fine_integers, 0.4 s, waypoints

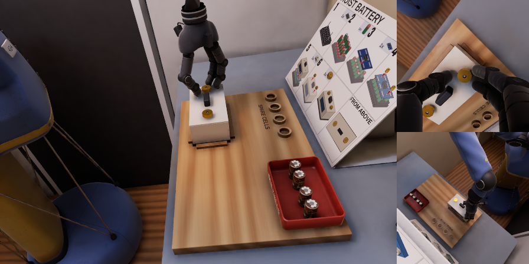R 591 -436 122, 0 -1 -100, 99 16 0, 34, tips 0 -30 177, 15 25 178, -15 28 178. Base. Camera 286 -1038 515, 30 71 -64, 86 -50 -15
59125,-43605,12245,20324,23896,-98,3433,0,-2993,17703,1517,2539,17818,-1517,2840,17824,0,0,0

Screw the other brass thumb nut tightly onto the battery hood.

59308,-43749,12783,9860,29795,-35,3072,0,-2717,17685,1517,2591,17757,-1517,2530,17823,-1,3,2
